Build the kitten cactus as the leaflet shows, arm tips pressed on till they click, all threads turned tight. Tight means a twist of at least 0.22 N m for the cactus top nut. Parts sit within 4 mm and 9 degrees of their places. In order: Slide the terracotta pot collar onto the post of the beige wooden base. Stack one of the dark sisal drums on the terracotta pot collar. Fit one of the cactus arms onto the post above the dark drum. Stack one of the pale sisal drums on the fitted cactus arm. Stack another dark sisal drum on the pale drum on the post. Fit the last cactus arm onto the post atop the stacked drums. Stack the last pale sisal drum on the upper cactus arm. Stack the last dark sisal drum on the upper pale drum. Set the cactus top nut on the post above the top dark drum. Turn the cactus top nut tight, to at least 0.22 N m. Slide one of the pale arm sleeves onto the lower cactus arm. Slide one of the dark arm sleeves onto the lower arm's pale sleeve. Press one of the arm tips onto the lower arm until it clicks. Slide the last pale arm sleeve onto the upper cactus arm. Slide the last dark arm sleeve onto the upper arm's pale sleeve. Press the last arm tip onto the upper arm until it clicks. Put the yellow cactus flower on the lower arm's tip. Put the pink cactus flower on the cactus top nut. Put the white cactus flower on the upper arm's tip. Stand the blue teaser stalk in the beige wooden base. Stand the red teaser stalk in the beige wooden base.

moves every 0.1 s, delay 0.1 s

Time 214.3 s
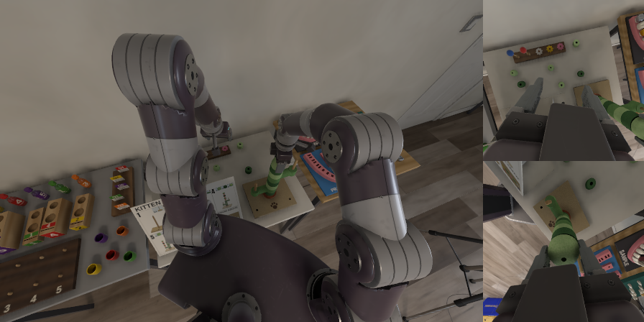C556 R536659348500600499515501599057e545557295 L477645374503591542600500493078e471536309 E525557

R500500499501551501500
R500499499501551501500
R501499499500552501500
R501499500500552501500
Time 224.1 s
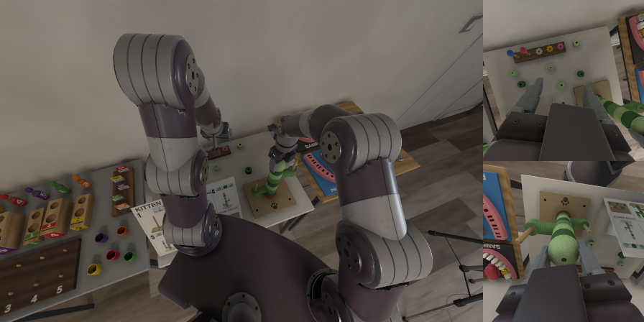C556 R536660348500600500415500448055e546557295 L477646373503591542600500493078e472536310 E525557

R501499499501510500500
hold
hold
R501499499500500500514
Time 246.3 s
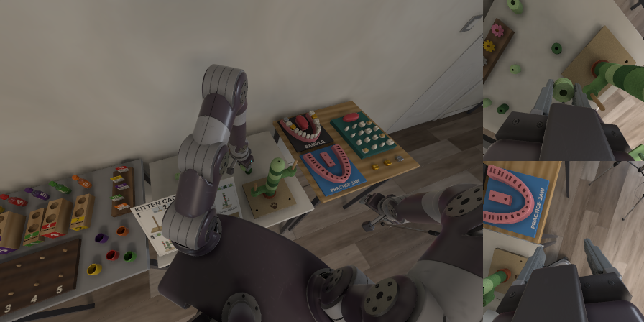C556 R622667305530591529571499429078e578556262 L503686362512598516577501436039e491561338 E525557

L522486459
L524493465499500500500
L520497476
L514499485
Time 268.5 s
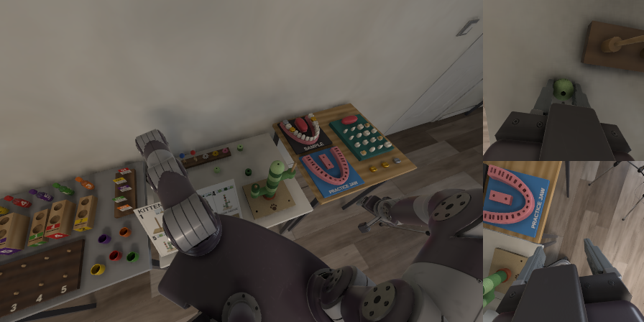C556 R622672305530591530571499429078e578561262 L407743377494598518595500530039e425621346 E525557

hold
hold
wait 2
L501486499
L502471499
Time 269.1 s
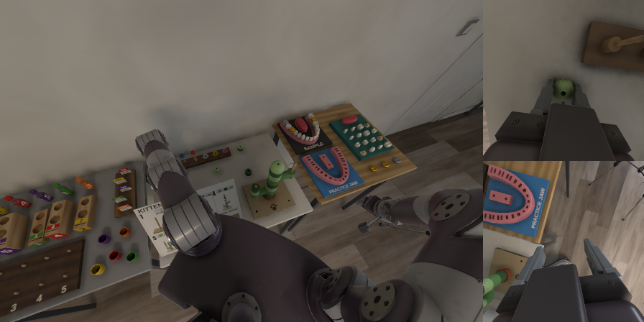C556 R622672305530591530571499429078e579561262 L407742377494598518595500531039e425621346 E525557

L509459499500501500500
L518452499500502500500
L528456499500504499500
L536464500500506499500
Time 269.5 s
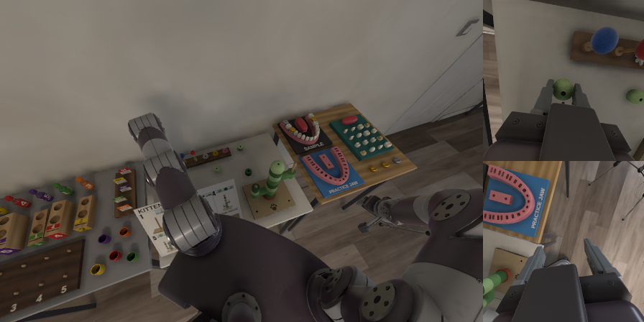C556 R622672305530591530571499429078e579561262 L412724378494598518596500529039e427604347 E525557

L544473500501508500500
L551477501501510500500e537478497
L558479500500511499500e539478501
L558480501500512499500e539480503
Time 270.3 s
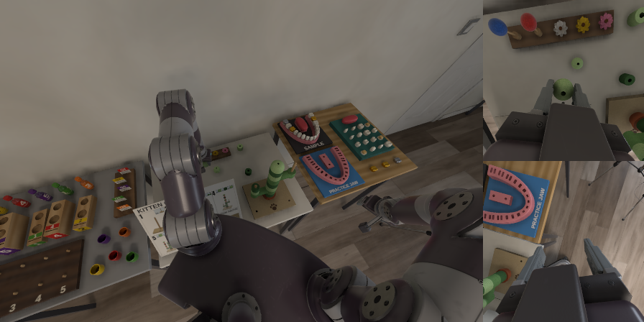C556 R622671305530591529571499429078e578560262 L454704379499598519600501499039e456582347 E525557

L552479483500513499500
L550480479500513499500
L548480475499512499500
L546480471499512499500
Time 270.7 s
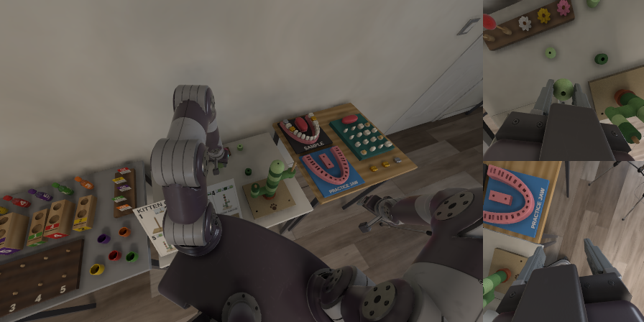C556 R622671305530591529571499429078e578560262 L475696371503598519598501481039e471574339 E525557

L545481468500514499500
L544482466500514499500
L543484464499515499500
L544486465499516499500
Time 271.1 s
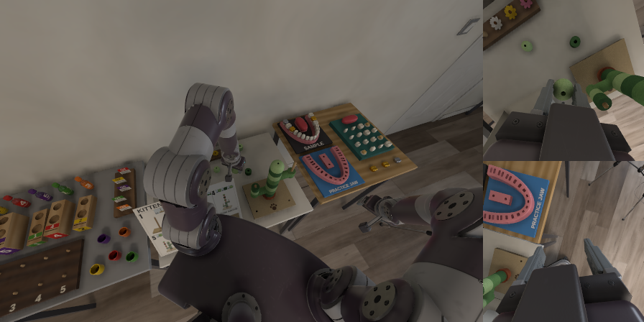C556 R622671305530591530571499429078e578560262 L494687358507598519593501462039e482566328 E525557

L542489467499516499500
L539492469499516499500
L530496476499511499500
L520499483500505499500
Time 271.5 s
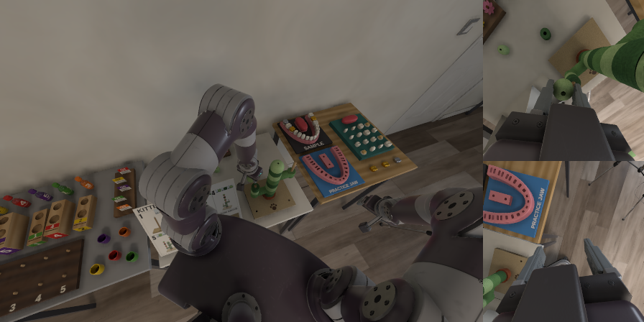C556 R622671306530591530571499429078e578560263 L511684345511598516582500442039e492561318 E525557

L511500491500502499500
hold
hold
hold
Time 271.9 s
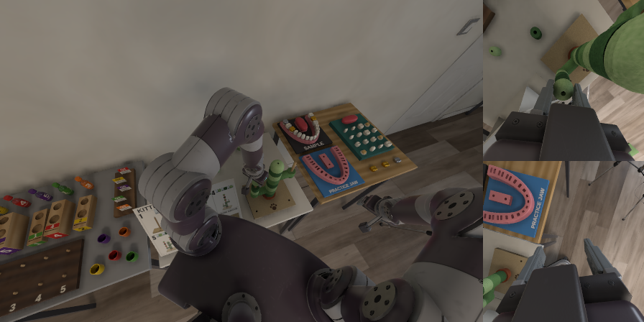C556 R622671306530591530571500429078e578560263 L516684342512598515580500440039e495561315 E525557

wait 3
L499500499
L499503499
L499505499
L499505499
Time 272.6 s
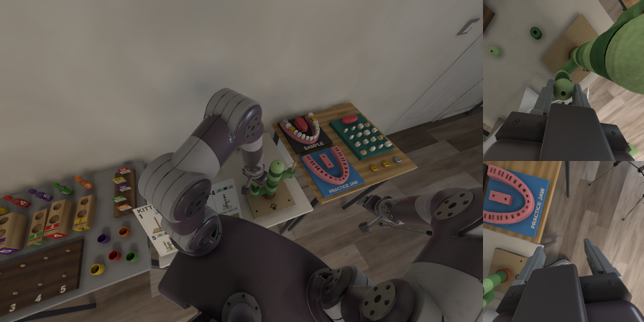C556 R622671306530591530571500429078e578560263 L515684342512598515580500440039e495562315 E525557

L499504499
L499504500
L499505499
L500505500
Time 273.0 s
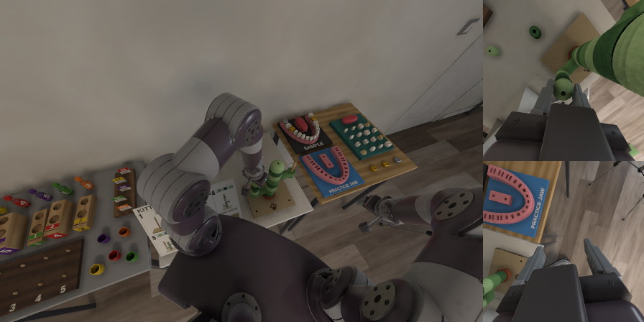C556 R622671306530591530571500429078e578560263 L515687342512598515580500440039e495564315 E525557

L499505499
L499505499
L499505499
L499504499
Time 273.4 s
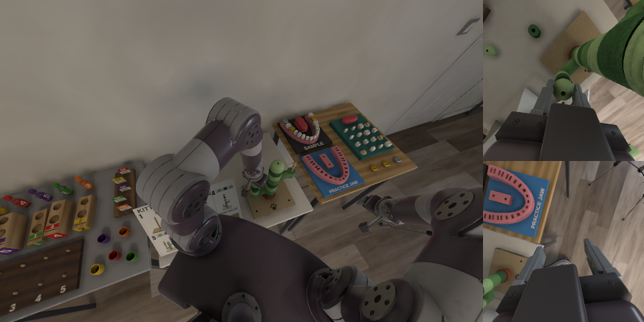C556 R622671306530591530571500429078e578560262 L515689342512598515580500440039e495567315 E525557

L499504500
L499505500
L499505499
L500505499
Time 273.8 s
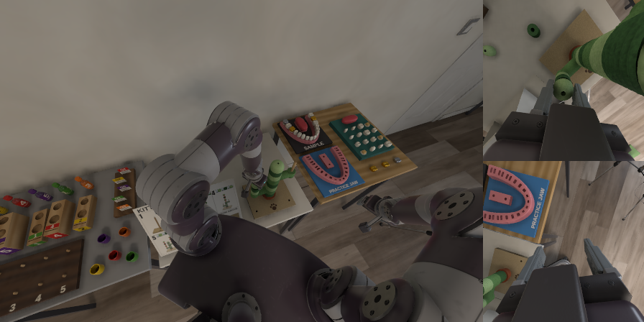C556 R622671306530591530571500429078e578560263 L515692342512598515580500440039e495569315 E525557

L500503499
L499501499
hold
hold
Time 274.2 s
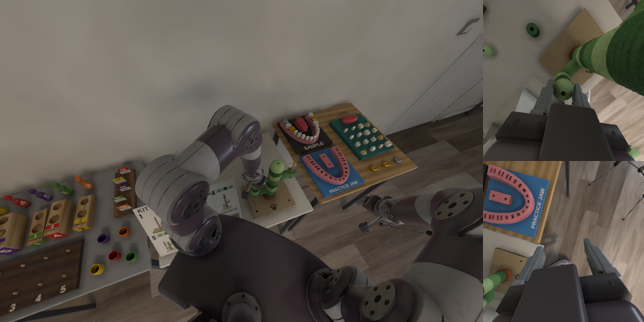C556 R622671306530591530571500429078e578560262 L515694342512598515580500440039e495571315 E525557

L499503499
L499507500
L500508500
L500510499
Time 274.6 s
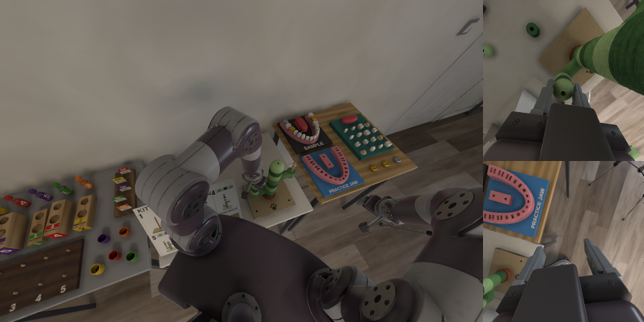C556 R622671306530591530571500429078e578560263 L515694342512598516580500440039e495572315 E525557

hold
hold
hold
L500507499
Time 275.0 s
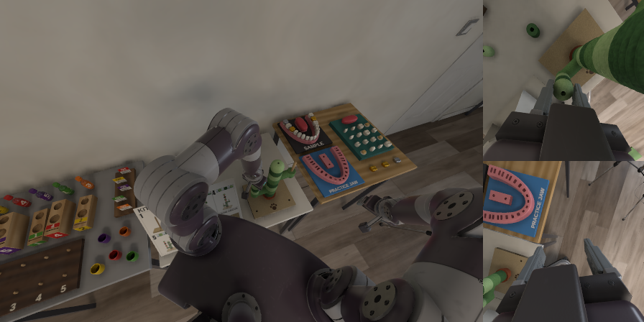C556 R622671306530591530571500429078e578560263 L516695342512598516580500440039e495572315 E525557

L500504499
L500500499
L500498499
L500497499
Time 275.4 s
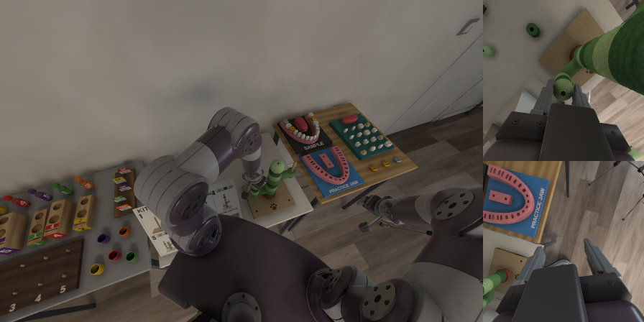C556 R622671305530591530571499429078e578560262 L515694342512598516580500440039e495572314 E525557

hold
hold
L499499499500500500500
hold
hold
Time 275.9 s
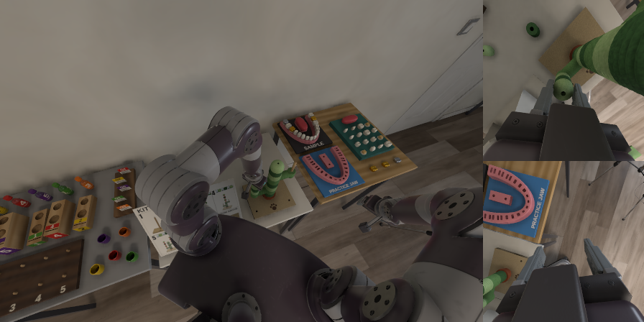C556 R622671306530591530571500429078e578560263 L515694342511598516580500440039e495572315 E525557

hold
L499499499500500500521
hold
hold
hold
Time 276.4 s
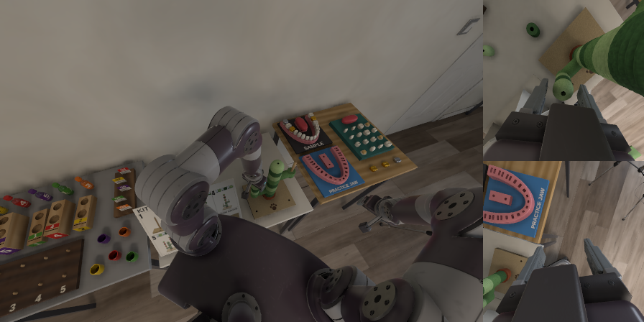C556 R622671306530591530571500429078e578560263 L515694342511598516580500440060e495571315 E525557

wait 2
L498487497
L497473496500500499500
L496460498501499498500
L494453504502497498500
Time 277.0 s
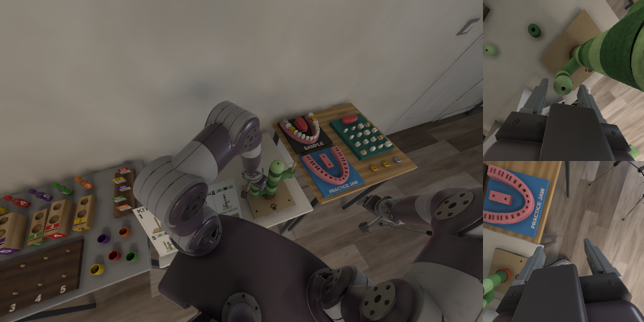C556 R622671305530591530571500429078e578560262 L515689341512598516580500440060e494566314 E525557

L491457518503493498500
L488463533504489498500
L485471543505488498500
L483476546505487498500
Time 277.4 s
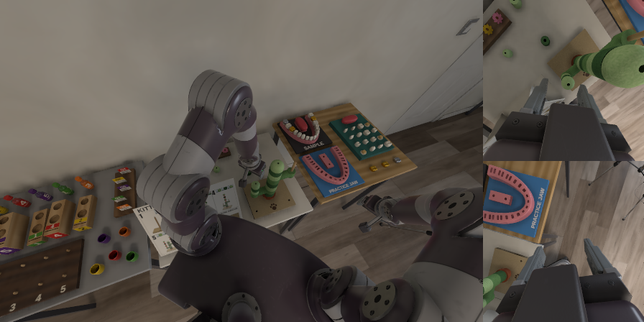C556 R622671306530591530571500429078e578560263 L512670349514597522585499448060e490550314 E525557

L479478541505487498500
L476478533504488499500
L471476527505488499500
L465476521505488499500
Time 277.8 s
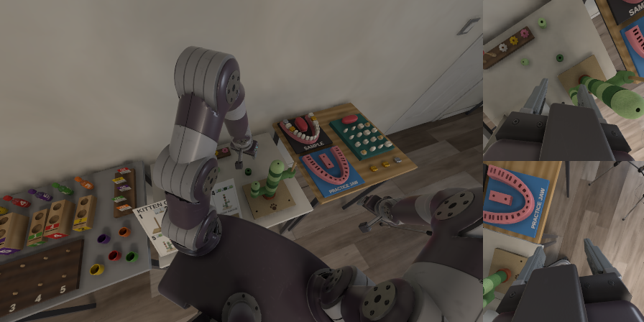C556 R622671305530591530571500429078e578560262 L504661366512595530593499464060e485544319 E525557

L459474516505487499500
L454472511505485499500
L454473506504486500500
L463478502502490500500
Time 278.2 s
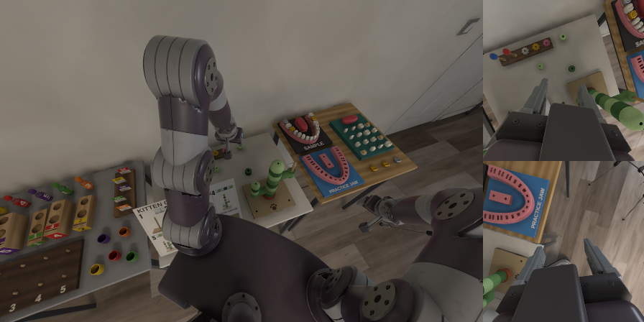C556 R622671305530591530571500429078e578560262 L488651373507592539599500483060e476538314 E525557

L475485500501495500500e489494487
L487491501e494501488
L495494499
hold
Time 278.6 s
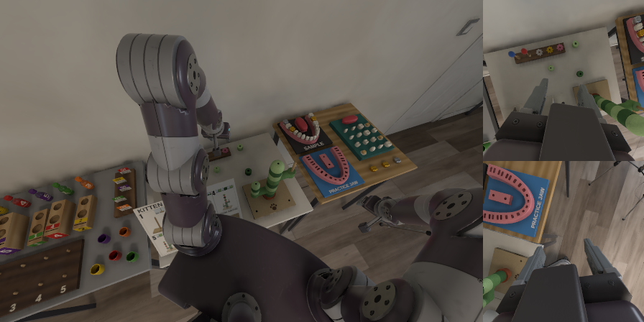C556 R622671305530591530571499429078e578560262 L477645374503591542600500492060e471536309 E525557

hold
hold
hold
hold
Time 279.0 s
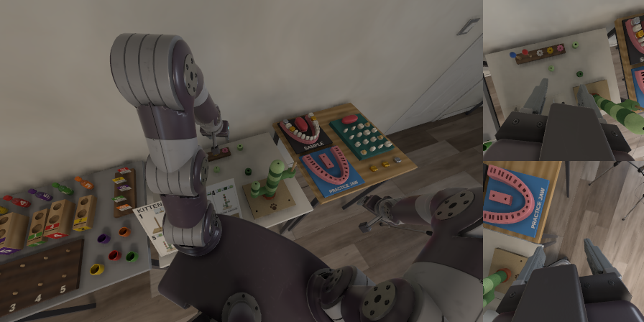C556 R622671305530591530571499429078e578560262 L476644374503591542600500492060e471535309 E525557

R500502499e499504499 L499502499e500503500
R500509499e499511499 L500509499e500510500
R499517499e499518499 L500517499e500518500
R499523499e499524499 L500523499e500522502
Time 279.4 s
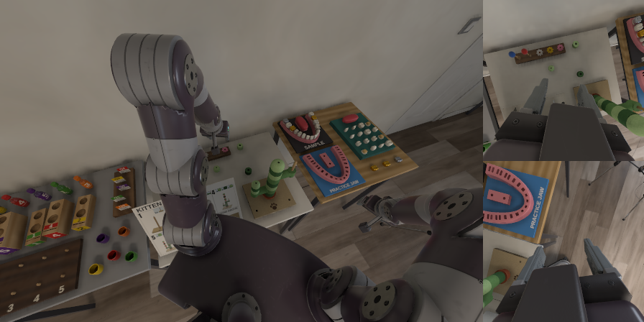C556 R622671306530591530571499429078e578559262 L476645374503591542600500492060e471535309 E525557

R500525499e500526499 L499525499e500523504
R500523499e500524499 L499523499e500522503
R499521499e499523499 L500522499e500522501
R500519499e499521499 L500520499e500521499
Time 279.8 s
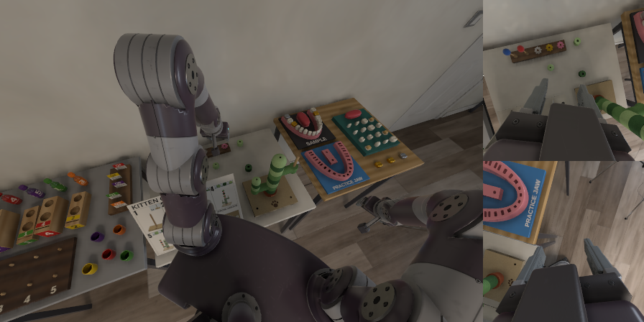C556 R622673305530591530571499429078e578560262 L476646374503591542600500492060e471535310 E525557

R500516499e500517500 L500516499e500519496
R500509499e500510500 L500508499e499514494
hold
hold
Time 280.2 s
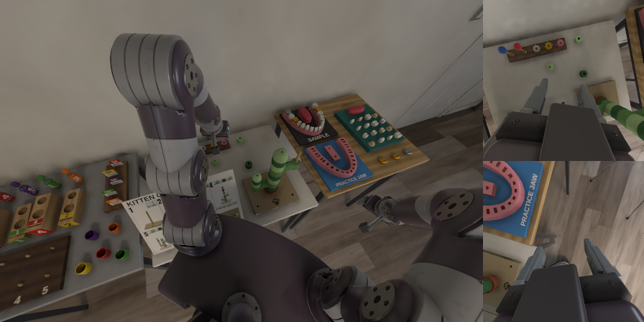C556 R622671305530591530571499429078e578559262 L476644374503591542600500492060e471535309 E525557

hold
hold
L500502500
L502509507501501500500
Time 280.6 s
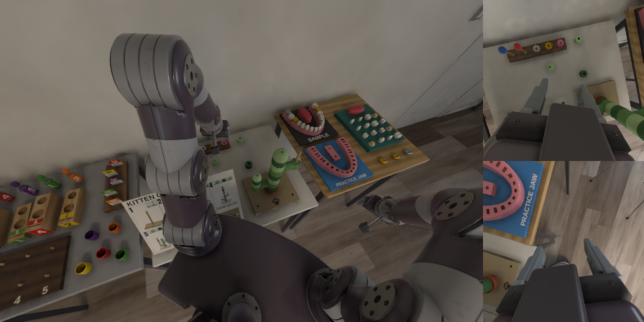C556 R622671305530591530571499429078e578560262 L476644374503591542600500492060e471535309 E525557

L506518517503501499500
R499500500 L509528527504502499500
L511535533505502500500
L512538536506502500500
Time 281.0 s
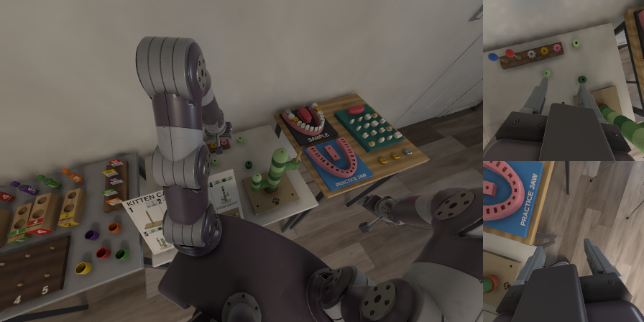C556 R622671305530591530571500429078e578560262 L479654383505589545599500490060e472541320 E525557

L513539536507502499500
L513538536507502499500
L513538536507502499500
L513537536507502499500
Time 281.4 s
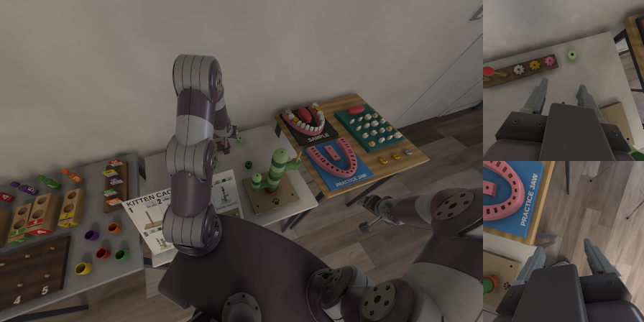C556 R622671305530591530571499429078e578560262 L485671399507585553599500487060e477556338 E525557

L513538536506502499500
L513538536506502499500
L513538536507502499500
L512537536507502499500
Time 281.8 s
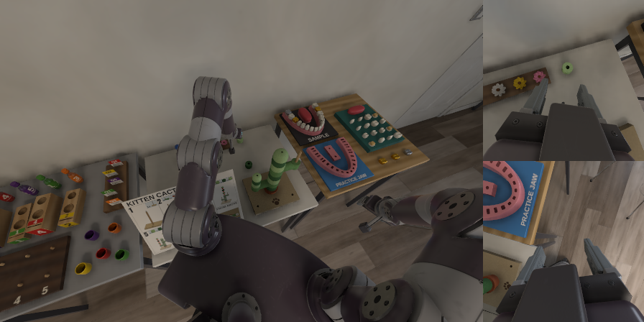C556 R622671305530591530571499429078e578560262 L491689415509580559599500484060e480576351 E525557

L512536536506501499500
L511534533506501498500
L509530529506501499500
L505521521
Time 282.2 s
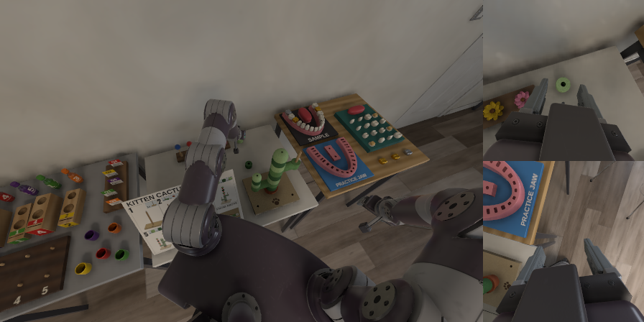C556 R622671305530591530571499429078e578560262 L495705430512575565598500483060e482598357 E525557

L503513513
L502505506
hold
L500498500
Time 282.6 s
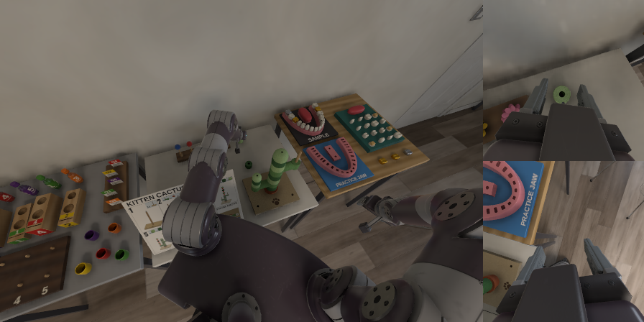C556 R622671305530591530571499429078e578560262 L497710435512574567598500482060e483610358 E525557

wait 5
L500500499
L500502498
L500504497
L499505497
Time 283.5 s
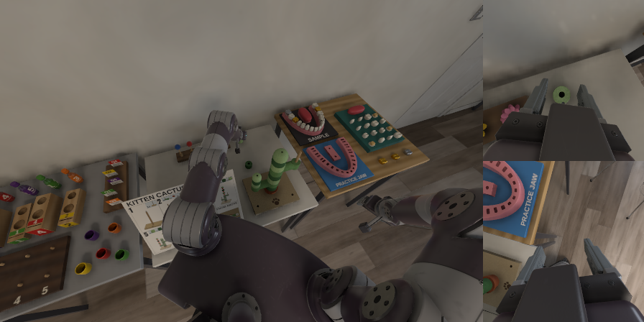C556 R622671305530591530571499429078e578560262 L497711435512573567598500482060e483610358 E525557

L499505497
L500505497
L500504498
L500504499
